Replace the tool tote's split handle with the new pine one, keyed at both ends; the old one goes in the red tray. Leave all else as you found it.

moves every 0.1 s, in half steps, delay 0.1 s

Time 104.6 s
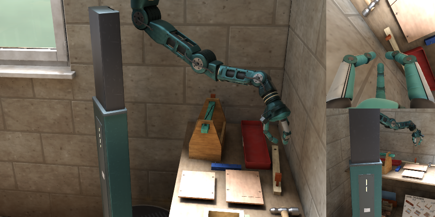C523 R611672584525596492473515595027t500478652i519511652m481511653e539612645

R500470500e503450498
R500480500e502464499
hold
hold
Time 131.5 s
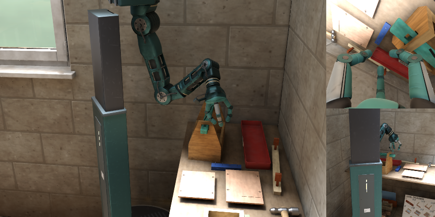C523 R557676633521597486515511598048t500468652i528516652m472516652e499661681

R428506504515510521500
R450510507513506518500
R472508503509504511500
R485506502504502507500
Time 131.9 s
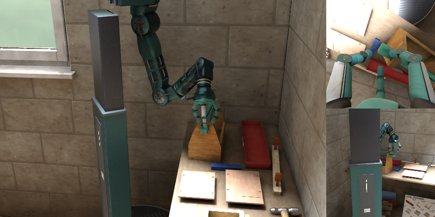C523 R543677634508600495520503598048t500468652i528516652m472516652e497662680

R492504502503502505500
R497502502502500503500
hold
hold
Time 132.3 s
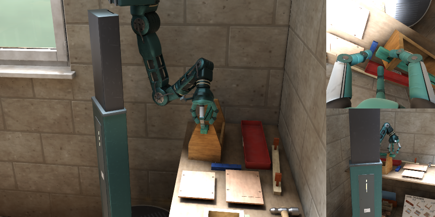C523 R541677635505600497521502598048t500468652i528516652m472516652e497662679

R501512497501500502500
R501526497505500504500
R501534497
R499534498
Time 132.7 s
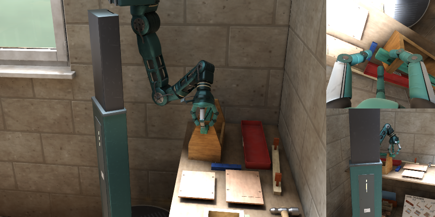C523 R541681634503600499521500598048t500468652i528516652m472516652e497662679

R499528498
R500518500
R500508500
hold
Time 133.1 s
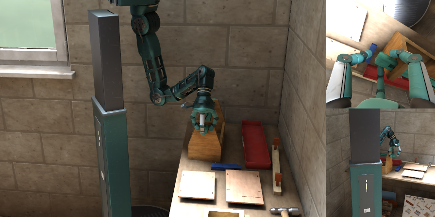C523 R541686634503600499521500598048t500468652i528516652m472516652e494662681

hold
R500500500t500502500i498499500m502499500
Rt500504500i494496500m504497500
Rt500504500i492495500
Rt500504500i496498500m504497500
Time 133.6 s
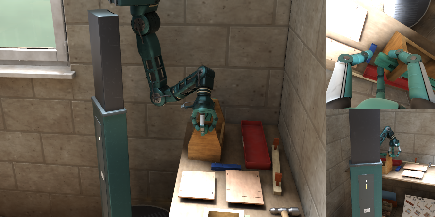C523 R541686634503600499521500598042t500471652i525514652m475515653e494663681

Rt500504500i496498500m504497500
Rt500504500m504498500
Rt500501500i499499500m502499499
Rt500502499i495497498m506497497
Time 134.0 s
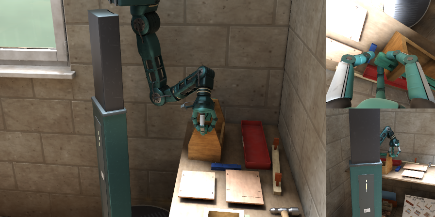C523 R541686634503600499521500598034t500475652i522512653m477513653e494663681

Rt500506497i490494495m511494495
Rt500509496i487492493m514492493
Rt500507497m513492494
Rt500503499
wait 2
R498500489
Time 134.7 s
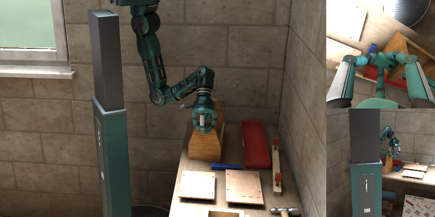C523 R541686634503600499521500598028t500482649i520512651m479512652e494663681

R495500473
R489498448
R485498429
R482498417
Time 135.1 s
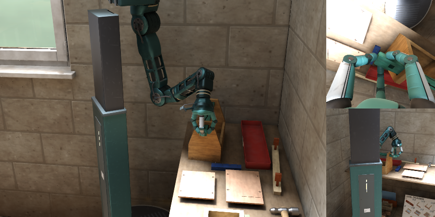C523 R539686627503600500521500598028t500482649i520512651m479512652e495662679

R480498414
R481498411
R479500412
R480502414500502500500
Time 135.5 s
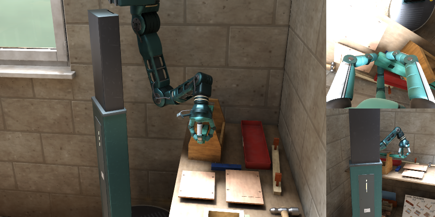C523 R536686609503600500521499598027t500482649i520512651m479512652e498660670

R481506418502502499500
R483514426506500499500
R486520434508500498500
R489522443508500498500
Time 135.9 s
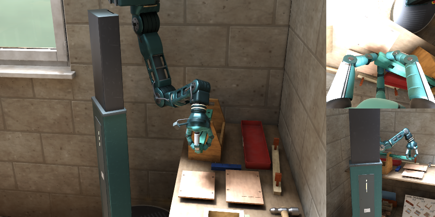C523 R532688592504600504521496598027t500482649i520512651m479512652e499656659

R490520452508500498500m513493494
R492514467m513493494
R495508480502500499500i491495496m510495496
Rt500501500i497498499m503498499
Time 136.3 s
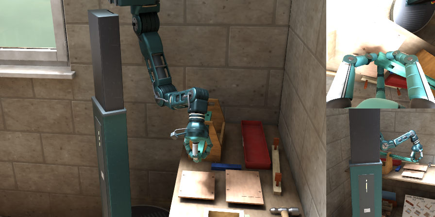C523 R530692583505599509521490597027t500482649i520512651m479512652e500652651

R499500498500500500500t500499500i501500500m499500500
Rt500498500m499501500
Rt500498500i501501500m499501500
Rt500497500i502501500m498501500
Rt500496500i504502499m497502499
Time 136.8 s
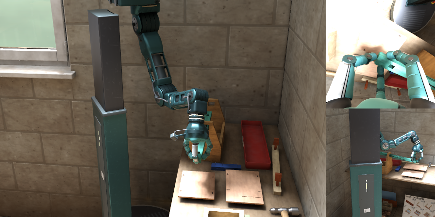C523 R530692583505599509521490597032t500480649i522513652m477513652e500651651

hold
Rt500495501i503501500m498501500
Rt500494502i502501501
Rt500494502m499501501
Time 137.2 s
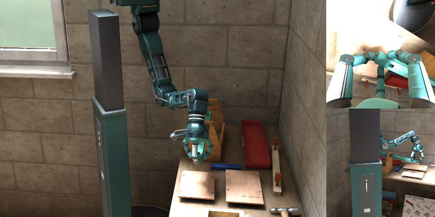C523 R530692583505599509521490597039t500476650i525515651m474515651e500651651

Rt500496502
Rt500497501
hold
hold
R500488500
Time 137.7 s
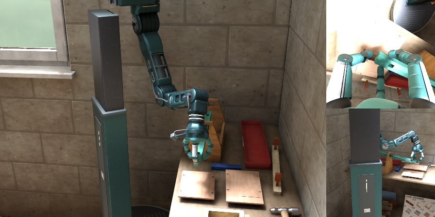C523 R530692583505599509521490597046t500469652i527515652m473516652e500651651

R501476502
R502468515497500499500
R503470528495500499500
R503478536484498496500
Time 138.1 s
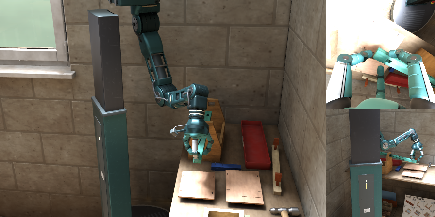C523 R530687585505600508521491597046t500469652i527515652m473516652e500651651

R504486537471496492500t500497500i503502500m497502500
R503490540468492489500t500496500i504502500
R504490542468490489500m497502500
R506488545469488491500
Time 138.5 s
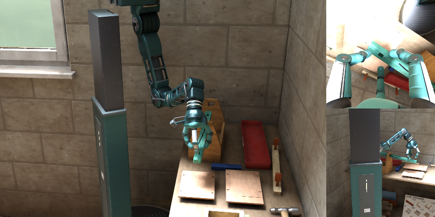C523 R531684592512599489517509598052t500466652i529517652m471517652e496658663

R508488549469484491500
R512486558473478493500
R516486565479474496500
R519486570489472502500
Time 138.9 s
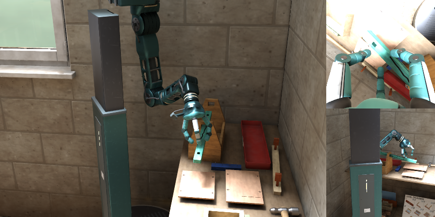C523 R533681603520593470505529595054t500465652i530518652m470518652e487663680

R525488572501470506500
R525492564515472510500
R523496554524474513500
R520496544528478516500
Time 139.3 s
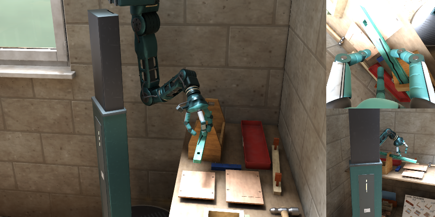C523 R538679617521595477485526595054t500465652i530518652m470518652e483664686

R517494539528484516500
R515494536529488517500
R511496530529490517500
R508496521523492512500
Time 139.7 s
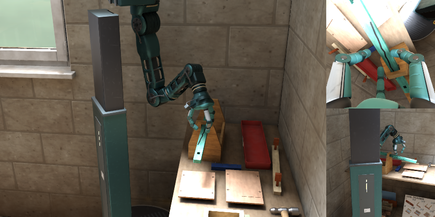C523 R541678626510599499472504596054t500465652i530518652m470518652e491663679

R503496512515496510500
R501498506509498506500
hold
R501500502503500501500
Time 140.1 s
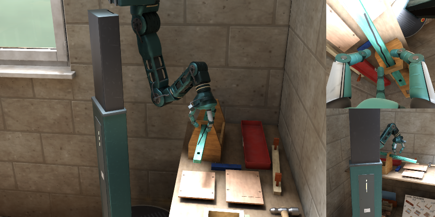C523 R542678628504600509469493595054t500465652i530518652m470518652e496661674

hold
R500500500
hold
R500502500
R500510500
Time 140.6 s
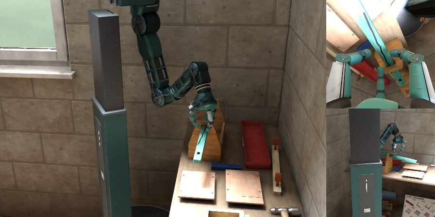C523 R542678628504599510469492595054t500465652i530518652m470518652e496661674

R502520499
R503530498
R503538498502502499500
R504536500
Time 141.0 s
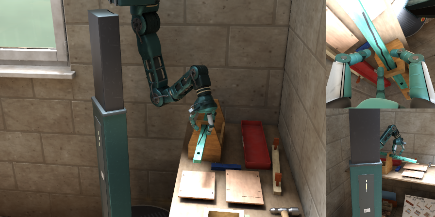C523 R542682628504599510469492595054t500465652i530518652m470518652e495661675

R500530500
R500520500
R500514500
hold
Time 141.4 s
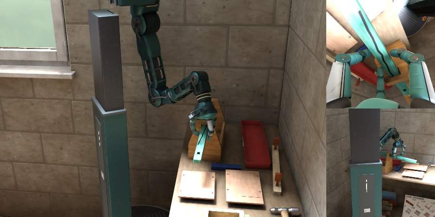C523 R542688628504599511470491595054t500465652i530518652m470518652e493662677

hold
hold
Rt500505500i496498500m505497500
Rt500510500i491495500m509495500
Rt500502499i497498499m504498499
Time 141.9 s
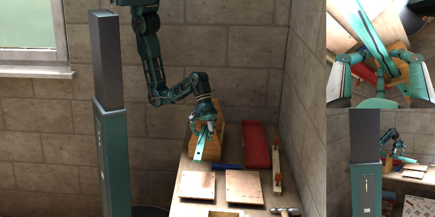C523 R542689628504599511470491595049t500467652i529517652m472516652e492662677

Rt500505498i492495497m508495497
Rt500507497i488493495m511494495
Rt500509497m511494495
Rt500508498i487492495m510494496
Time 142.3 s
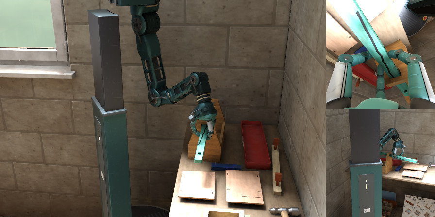C523 R542689628504599511470491595039t500472651i526515651m478513651e492662678

hold
hold
R499492498489500502500
R495486491483502503500
R490486471483502503500
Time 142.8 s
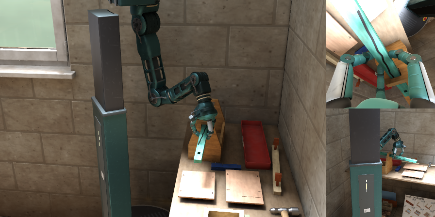C523 R542688628504600508470493595035t500475651i526515652m480512650e492663678

R486490446489500502500
R484494423
R482496413
R480498409
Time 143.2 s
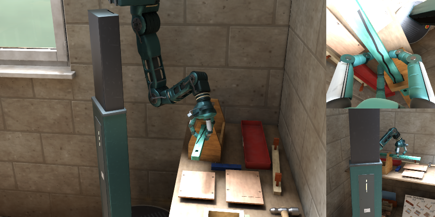C523 R540686618502600500471501596035t500476650i526515652m480511650e493662675

R480498409
R481498411
R489496416497500499500
R526488435491500496500
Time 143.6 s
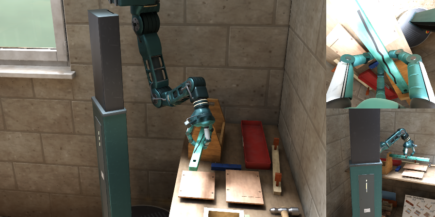C523 R536686599502600500471500596035t500476650i526515652m481511650e496658664

R568478458486500492500
R593478495482500490500
R595486526481500488500
R585498559484498486500
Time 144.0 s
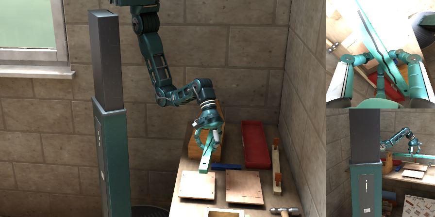C523 R547683589507599492471509595034t500476650i526515652m481511650e502655659

R574506579489498486500
R561512592492498486500
R554516596494498487500
R549518596497496488500
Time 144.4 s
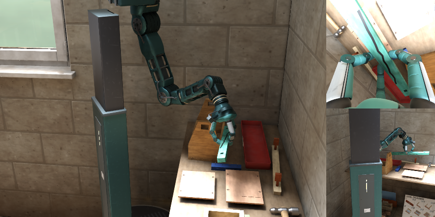C523 R563684604516597483471521593034t500476650i526515652m481511650e503658669

R547520598501496490500
R547520598503496493500
R547520598504496495500
R549520596508496498500
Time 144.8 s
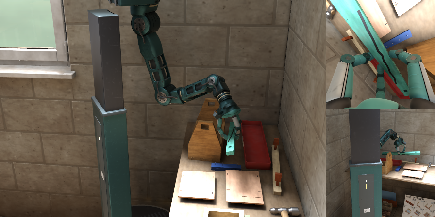C523 R573688624523596483471523593034t500476650i526515652m481511650e500661679

R551520595510498501500
R557518594509498504500
R561518592510496505500
R563518588511496510500
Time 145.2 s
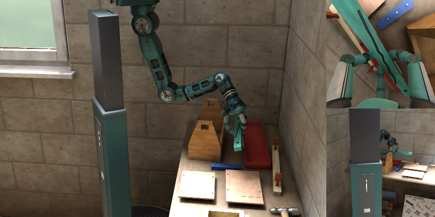C523 R584692644524596488469519593034t500476650i526515652m481511650e505660684

R566516586512496512500
R571512583509498515500
R574512576508498516500
R569508563506498517500
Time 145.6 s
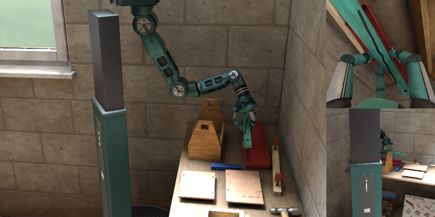C523 R598696663515599496466509593034t500476650i526515652m481511650e519654687

R557506547505498516500
R539502530505500511500
R522500517504500507500
R510498508502500503500
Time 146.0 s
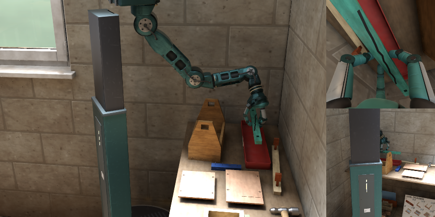C523 R610698673504600499464502593034t500476650i526515652m481511650e535643691

R505498504
hold
hold
hold
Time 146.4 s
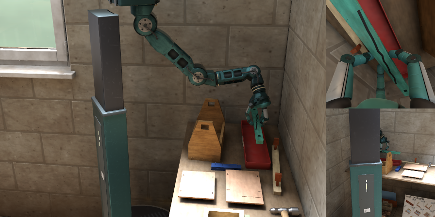C523 R611697675502600500464501593034t500476650i526515652m481511650e537641691

R499504498
R499516498e503514501
R500534500e503530501
R500548500e503540501
R501546502e503540501
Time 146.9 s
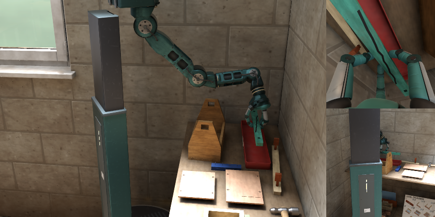C523 R611701674502600500464501593034t500476650i526515652m481511650e537644691

R500542500e503540501
R500538500e503540501
R499538498e502540499
R500530500e502540499
